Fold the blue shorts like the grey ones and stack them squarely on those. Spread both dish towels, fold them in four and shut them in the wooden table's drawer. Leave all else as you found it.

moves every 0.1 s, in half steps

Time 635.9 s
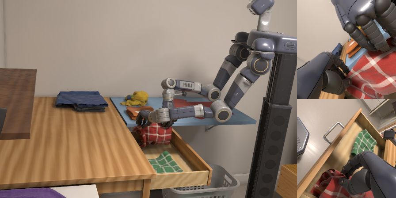C516 R541666700484597516528520406000t518535624i524552625m508549626r487547622l472549610e607624746 L507666690465586537527547416000t514461623i521443624m501447627r488452622l473450609e604625657

L509508489
hold
hold
R502500501
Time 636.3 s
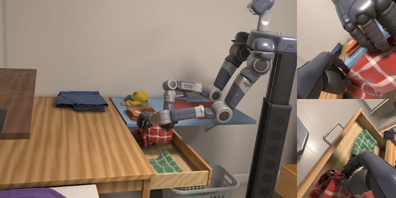C516 R542667699484597516528520406000t518535624i524552625m508549626r487547622l472549610e608624746 L508667688465586537527547416000t514461623i521443624m501447627r488452622l473450609e604625657

hold
R502498499502500499500
hold
L502498501
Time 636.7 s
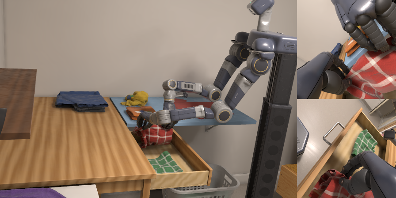C516 R542667699484597517528521406000t518535624i524552625m508549626r487547622l472549610e608624745 L508667688465586537527547416000t514461623i521443624m501447627r488452622l473450609e604625657

hold
hold
R506508492 L506506492
R510516483 L510514483
R513518480 L511518480
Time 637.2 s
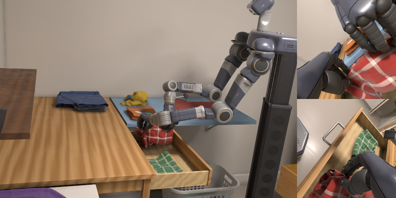C516 R543668698484597517528521406000t518535624i524552625m508549626r487547622l472549610e608624745 L509668687465586537527547416000t514461623i521443624m501447627r488452622l473450609e605626656

R511518480 L511518478
R511518480 L511518478
R511518480 L511518480
R511518480 L511518480
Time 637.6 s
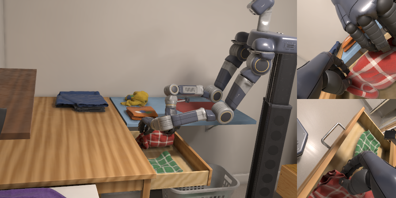C516 R545673692484597517528521406000t518535624i524552625m508549626r487547622l472549610e609624744 L511673682465586537527547416000t514460623i521443624m501447627r488452622l473450609e605626655

R509518481 L511518480
R511518478 L511518480
R511516478 L509518479
R509516481 L507516481
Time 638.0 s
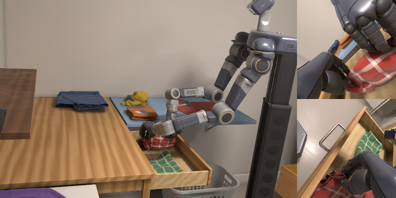C516 R547678688484597517528521406000t518535624i524552625m508549626r487547622l472549610e609624742 L513678677465586537527547416000t514461623i521443624m501447627r488452622l473450609e606626653

R508516483 L508514483498500501500
R508516483 L508516483496500499500
R508516483 L508518483
R508518483 L507516481
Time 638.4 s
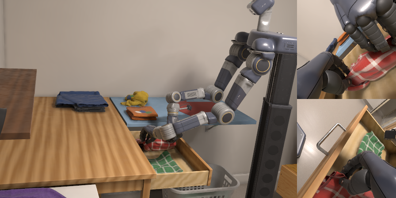C516 R548682684484597517528521406000t518535624i524552625m508549626r487547622l472549610e609624741 L514682673465587536527546415000t514461623i521443624m501447627r488452622l473450609e605626652

R507518481 L507516481498500499500
R507516481 L508516483
R508516483 L508516483498500501500
R508516485498498501500 L506514484496500499500
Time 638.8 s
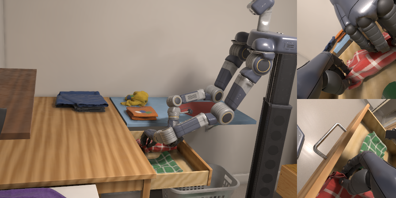C516 R550686679484597517528521406000t518535624i524552625m508549626r487547622l472549610e609623738 L515686669466587535527544415000t514461623i521443624m501447627r488452622l473450609e604625650

R507514486496500499500 L507514486
R505514488496500499500 L505512488496500499500
R505512488496500499500 L505512488494500500500
R507508494 L504506493
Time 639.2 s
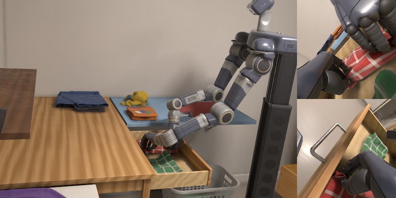C516 R551689676485598514528518406000t518535624i524552625m508549626r487547622l472549610e608622737 L516689666466589531527541413000t514461623i521443624m501447627r488452622l473450609e603625648

R504502499498500501500
hold
L502498501
hold
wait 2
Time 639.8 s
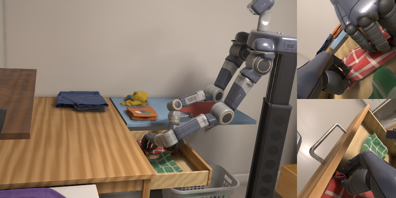C516 R551690676485598514528517406000t518535624i524552625m508549626r487547622l472549610e609623737 L516689665466589531527541413000t514461623i521443624m501447627r488452622l473450609e604625648

R503498503
hold
hold
hold
R498484507 L498484507
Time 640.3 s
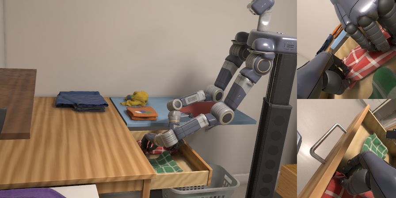C516 R551690676485598514528517406000t518535624i524552625m508549626r487547622l472549610e609623737 L517689665466589531527541413000t514461623i521443624m501447627r488452622l473450609e604625648

R493468514499500502500 L493468514499500502500
R492464517 L492462517499502504500
R494464516501500502500 L493464519499502504500
R492464517501500502500 L492464517499502504500
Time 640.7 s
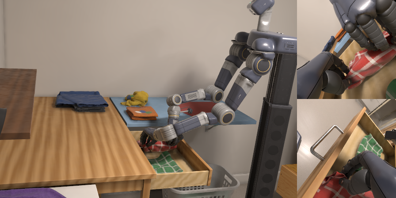C516 R549682679483598513528517406000t518535624i524552625m508549626r487547622l472549610e609624739 L514682668465588531526541412000t514461623i521443624m501447627r488452622l473450609e605626650

R492464517 L493464514499502504500
R492464517499500502500 L493464514499500504500
R492464515 L492464517499502504500
R492464517499498502500 L491462519500504506500
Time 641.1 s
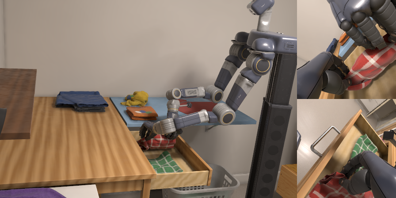C516 R547675682482598512528517405000t518535624i524552625m508549626r487547622l472549610e609624741 L512675671462588530523541412000t514461623i521443624m501447627r488452622l473450609e606627652

R489462520499498502500 L489462520498504509500
R489464522499500502500 L489464520498504509500
R489464522497500503500 L489464522500506508500
R489464522497500503500 L489462522500506508500
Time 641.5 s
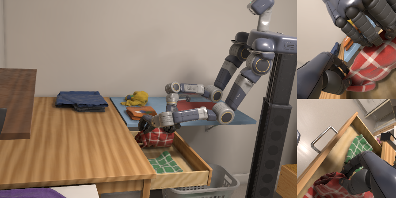C516 R544667686480597510528516405000t518535624i524552625m508549626r487547622l472549610e608624743 L509667676458585531517541411000t514460623i521443624m501447627r488452622l473450609e605626653

R489462522499500502500 L489462520498506509500
R487462522499500502500 L489462520498504509500
R487464522497498503500 L489464520498504509500
R489462520497498503500 L489464520498506509500
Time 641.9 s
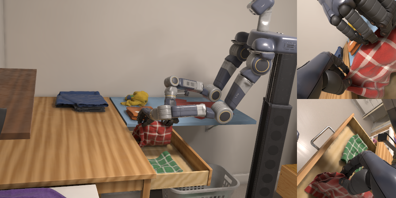C516 R541659691478597508529514405000t518535624i524552625m508549626r487547622l472549610e607623744 L506659680454583532511541409000t514460623i521443624m501447627r488452622l473450609e604625654

R489464522499500502500 L489464522498506509500
R488472526499500502500 L488472526500504506500
R488480532 L486480531501502504500
R485484535501500502500 L487484535501502504500
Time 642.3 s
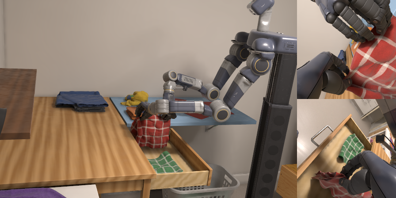C516 R538652696476597507529513405000t518535624i524552625m508549626r487547622l472549610e605622745 L503652685451581533506541409000t514460623i521443624m501447627r488452622l473450609e601624655

R487484535e492494502 L487484535499502504500
R487484535 L487484535
R486484533501500502500 L486482533499502504500
R486484533 L488484532
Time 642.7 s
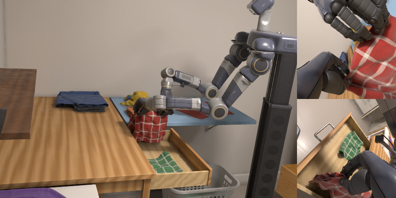C516 R534649704475597507528514405000t518535624i524552625m508549626r487547622l472549610e603621747 L499649693450580533504540409000t514460623i521443624m501447627r488452622l473450609e599622658

R488484532 L488484532501502504500
R493490521 L493490521
hold
hold
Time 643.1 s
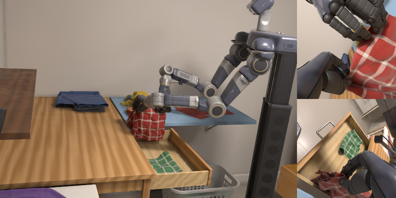C516 R532647708475597507528514405000t518535624i524552625m508549626r487547622l472549609e602621748 L497647698449579534502541409000t514460623i521443624m501447627r488452622l473450609e597620659

hold
hold
hold
R504498499
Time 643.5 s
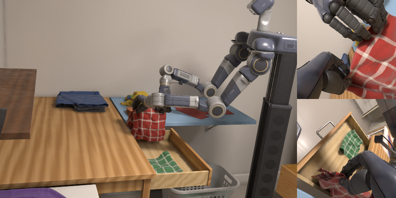C516 R532647708475596507528514405000t518535624i524552625m508549626r487547622l472549610e602621748 L497647697449579534502541409000t514460623i521443624m501447627r488452622l473450609e597621659

L502498499
hold
hold
hold
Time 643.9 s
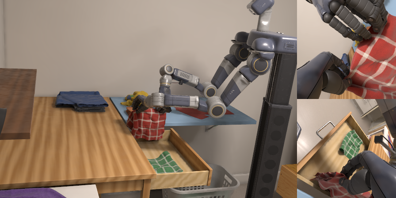C516 R532647708475596507528514405000t518535624i524552625m508549626r487547622l472549610e602621748 L497647697449579534502541409000t514460623i521443624m501447627r488452622l473450609e597621659

hold
Lt505469485
hold
Li499515494
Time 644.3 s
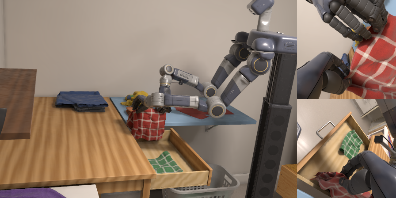C516 R532647708475597507528514405000t518535624i524552625m508549626r487547622l472549610e602621748 L497647697449579534502541409000t514460623i521443625m501447627r488452622l473450609e597621659

Li499516494m504515493r500501500
Lt505469484
Lt505469484i500517493
Lt505468484m505516492l500501500
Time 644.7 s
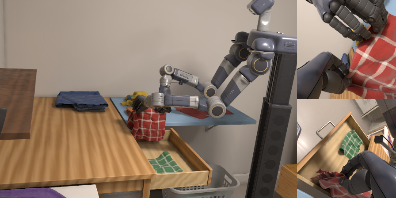C516 R532647708475597507528514405000t518535624i524552625m508549626r487547622l472549610e602621748 L497647697449579534502541409000t514460624i519442625m501447628r488453622l473450609e597621659

hold
hold
hold
hold
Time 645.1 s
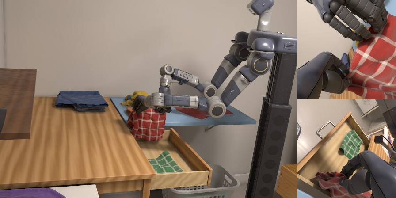C516 R532647708475597507528514405000t518535624i524552625m508549626r487547622l472549610e602621748 L497647697449579534502541409000t514460624i519442625m501447628r488453622l473451609e597621659

hold
hold
hold
hold
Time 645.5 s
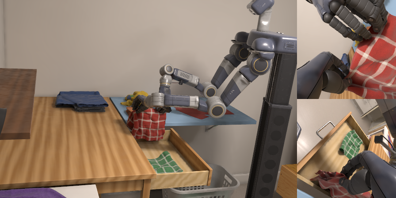C516 R532647708475597507528514405000t518535624i524552625m508549626r487547622l472549609e602621748 L497647697449579534502541409000t514460624i519442625m501447628r488453622l473451609e597621659

hold
hold
hold
hold
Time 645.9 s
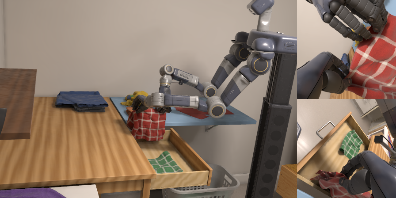C516 R532647708475596507528514405000t518535624i524552625m508549626r487547622l472549609e602621748 L497647697449579534502541409000t514460624i519442625m501447628r488453622l473451609e597621659

hold
hold
hold
hold
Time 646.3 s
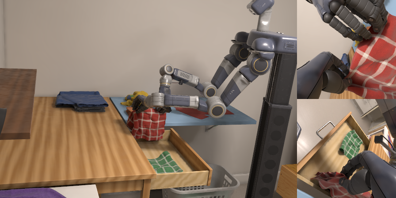C516 R532647708475596507528514405000t518535624i524552625m508549626r487547622l472549609e602621748 L497647697449579534502541409000t514460624i519442625m501447628r488453622l473451609e597621659

hold
R503506503 L502508501
R502512506 L503516505502500499500
R502514508499500498500 L504518507504502499500
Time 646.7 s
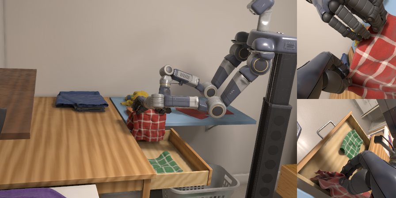C516 R532649709475597507528514405000t518535624i524552625m508549626r487547622l472549610e602621748 L498649698449579535502541409000t514460624i519442625m501447628r488453622l473451609e597621659

R502514508 L502518506
R502514506 L502518506502502501500
R505512505 L503518505
R513510503501500498500 L513514503502500501500
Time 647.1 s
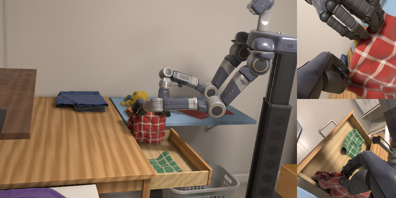C516 R532652710476597507529514405000t518535624i524552625m508549626r487547622l472549610e603622749 L498654699450578537501543410000t514460624i519442625m501447628r488453622l473451609e596620659

R521508501 L521512501
R524506498501500498500 L524510498502500499500
R524506498501502498500 L524510498502500499500
R522506498501502498500 L524512498
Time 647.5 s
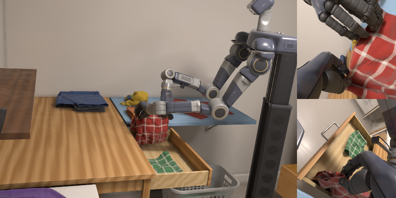C516 R537654710478597508528514405000t518535624i524552625m508549626r487547622l472549610e606624749 L502656699449577538501545411000t514460624i519442625m501447628r488453622l473451609e601623659

R522506496501500498500 L522512498502500499500
R521510492 L519510493
R516512490499500498500 L515508488
R515512486499500498500 L515510486502500501500
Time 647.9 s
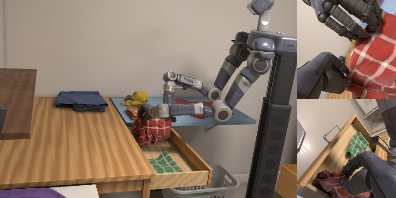C516 R540656708479598508528514405000t518535624i524552625m508549626r487547622l472549610e609625749 L506659697450577539501545411000t514460624i519442625m501447628r488453622l473451609e604625658

R515512486 L515510486
R515512486501500498500 L515510486
R515512486 L515510486502500499500
R512514484 L510510485
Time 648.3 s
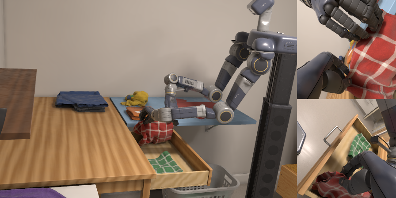C516 R543659705481598509529514405000t518535624i524552625m508549626r487547622l472549610e610626748 L509661694449576540501547412000t514460624i519442625m501447628r488453622l473451609e607627657

R508516483 L507512481499498498500
R507518481 L505512480
R507518481499500498500 L505512482499500498500
R507516481 L507512481499500498500
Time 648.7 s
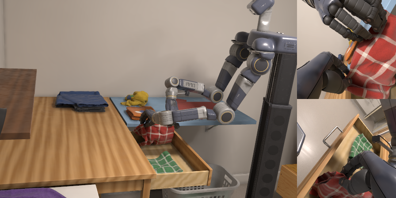C516 R545664701482598509529514405000t518535624i524552625m508549626r487547622l472549610e611626748 L510664690450577540502547412000t514460624i519442625m501447628r488453622l473451609e607627656

R505516482 L507512481499498498500
R507518481 L505514482
R506516484 L506512484501498498500
R504508491502500499500 L504506491
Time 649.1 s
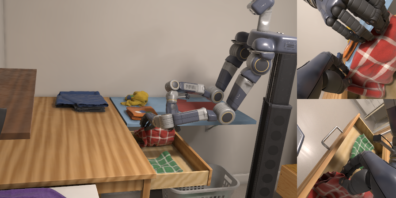C516 R546668696482598509529514405000t518535624i524552625m508549626r487547622l472549610e612626747 L511668686451578539504547412000t514460624i519442625m501447628r488453622l473451609e608627655

hold
hold
R502500501
hold
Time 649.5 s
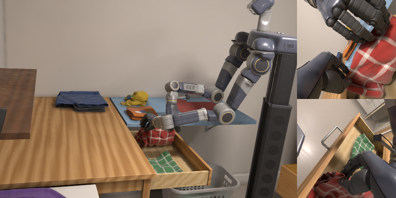C516 R546668696482598510529514405000t518535624i524552625m508549626r487547622l472549610e611626746 L511668685451578539504547412000t514460624i519442625m501447628r488453622l473451609e607627655

hold
L502498499
R502498501
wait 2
L502498501
R502500499 L502498499
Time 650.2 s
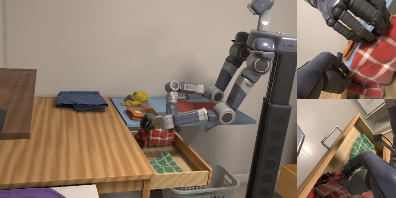C516 R546668696482598509529514405000t518535624i524552625m508549626r487547622l472549610e611626746 L511668685451578539504547412000t514460624i519442625m501447628r488453622l473451609e607627655

R504504493498500499500 L504504493499498498500
R506508484 L506510484501494496500
R507512481498500499500 L507512481500492494500
R509512481 L507510481500492494500
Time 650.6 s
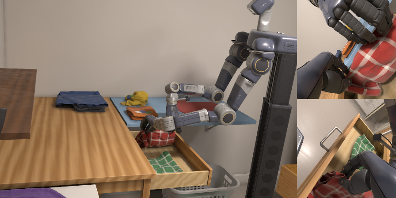C516 R546670693483598508529513405000t518535624i524552625m508549626r487547622l472549609e611626746 L512670682452579538509547412000t514460624i519442625m501447628r488453622l473451609e609627654

R507512481498502499500 L507510481501492496500
R507512481 L507510481501490496500
R507510481498500499500 L507510481500490494500
R507510481 L505512482500492494500
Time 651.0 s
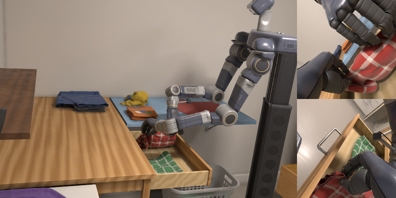C516 R548673689485599507529511405000t518535624i524552625m508549626r487547622l472549610e612626744 L513673678453581535517547414000t514460624i519442625m501447628r488453622l473451609e611628654

R506512484498500499500 L504512484500494494500
R505516486495500497500 L505514486502494491500
R505516488493500496500 L505516488502492491500
R506516490493500496500 L505516488502492491500
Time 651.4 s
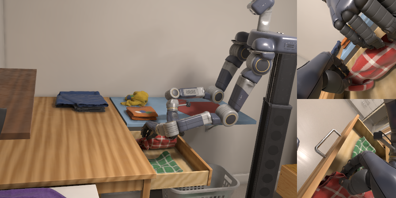C516 R549676685487599504529507405000t518535624i524552625m508549626r487547622l472549610e611625743 L514676674457584534525547415000t514460624i519442625m501447628r488453622l473451609e611629653

R506516490493500498500 L505516488500494492500
R505516488493500498500 L503516487500494492500
R505516488493500498500 L503516487502494491500
R503516489493500498500 L503514489502494491500
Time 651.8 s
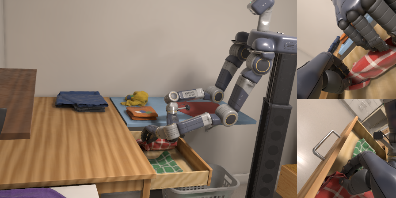C516 R549680682489599498529502404000t518535624i524552625m508549626r487547622l472549610e611625743 L515680671461586533532546417000t514460624i519442625m501447628r488453622l473451609e610628653

R504518493493500498500 L504516493500494492500
R503520497493500498500 L503518495498494494500
R504522499493500498500 L503520495498496494500
R503520497493500498500 L503520495500498494500
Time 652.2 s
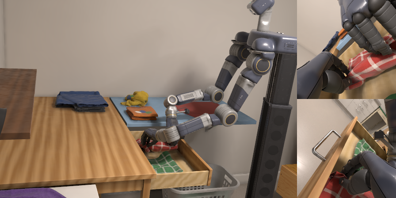C516 R550685680491599493529496404000t518535624i524552625m508549626r487547622l472549610e610625742 L515685669465588531537544418000t514460624i519442625m501447628r488453622l473451609e609628652

R503520497493500498500 L501520496500496494500
R501518498494500500500 L501518498498496494500
R502510499 L502508499
R502502501498500501500
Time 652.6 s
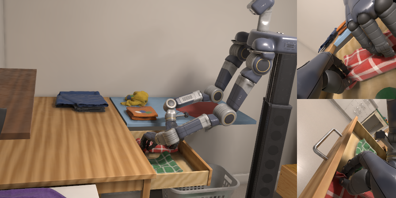C516 R550689679492599489529492405000t518535624i524552625m508549626r487547622l472549610e610624742 L515689669468590530541542419000t514460624i519443625m501447628r488453622l473451609e608627651

hold
hold
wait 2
L501500502
hold
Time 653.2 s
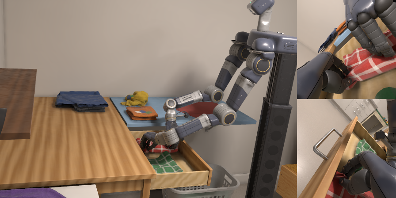C516 R550689679492599489529492405000t518535624i524552625m508549626r487547622l472549610e610624742 L515689669467590530541542419000t514460624i519443625m501447628r488453622l473451609e608627651

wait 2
R502496499t501529487i496488494m497491494r500503500l499503500 L501496502t505472486i501513494m504512493r499497500l499497501
R502494499t498510496i497502499m496505499r500511501l497512502 L501492502498500499500t502493497i501500499m503497498r499489501l497488502
R502492501502500499500t497487500i500519501m497523500r498529502l497525501 L501492502495500497500t501518501i501484501m502480498r498471502l498475501
R502492501502500501500t498478501i499521501m498527500r499528500l501524500 L503492503495500497500t500527501i500481501m501479498r499472500l500475500
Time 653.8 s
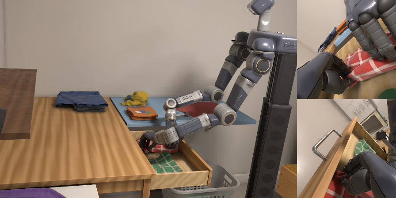C516 R550688679492599490529492405006t516537623i522558625m505556626r487560623l469561611e610624742 L515688669468591528541540418007t515461623i521438625m503441627r486440623l470439611e608627652

R502492499502500501500t498475501i499521500m499523499r501519499l502517499 L502492501496500499500t500527501i500480501m501482499r501481499
R502494499t499487500r502508498l501509499 L502492501496500499500t500514500i500490500m501489499r502492498l501491499
R502492499t500496500r501503499l501506499 L502492499496500499500t500504499i500497499l501494499
R502490499502500501500m500501500 L502492499496502499500l501496499
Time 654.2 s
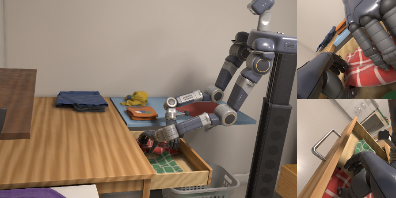C516 R550687679492599491529493405050t515514624i521579625m504579625r488579622l471580610e610624742 L515687669469592525542537417051t515486624i521420626m504421625r488421622l471420610e609628652

R504492499 L502490501496502499500t500499500
R504492499 L502490499494500502500
R502490499 L504490501494502500500
R502486499502500501500 L502486501494502500500
